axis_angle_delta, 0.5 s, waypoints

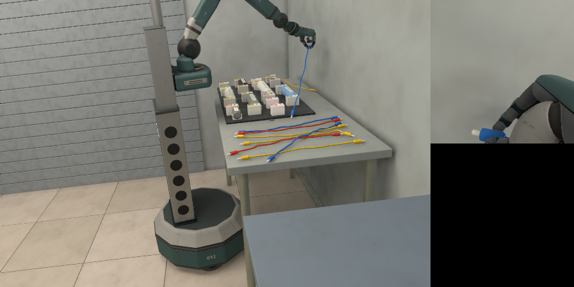R 721 29 1095, 37 35 -86, 87 -47 18, 2, tips 15 35 124, 16 58 125, 6 45 63. Base. Camera -169 -1700 1371, 16 91 -39, 97 -22 -10

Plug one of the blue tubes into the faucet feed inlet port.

position: 1.9 9.7 5.8; rotation: -0.66 -0.01 0.75 32.7; gripper: 0.0; thumb: 0.2 1.8 -0.7; index: 0.3 -1.9 -0.8; middle: 0.0 0.0 0.0
base: 0.0 0.0 0.0
